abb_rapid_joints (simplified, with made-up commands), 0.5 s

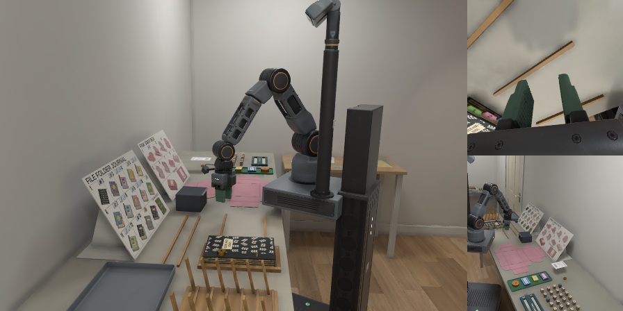R joints -56 28 118 1 34 55, 281 329 99, -1 0 -100, 2 -100 0, 36. Torso joints 576. Base. Camera -454 1479 581, 50 -84 -22, -86 -52 1
MoveAbsJ [-56.0,28.4,118.1,0.6,33.8,54.5], v10, fine, tool0;
g_MoveTo 35.8;
Set_torso [575.7];
Set_base [0.0,0.0,0.0];

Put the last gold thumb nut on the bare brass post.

MoveAbsJ [-39.8,23.8,124.8,0.1,31.8,17.5], v300, fine, tool0;
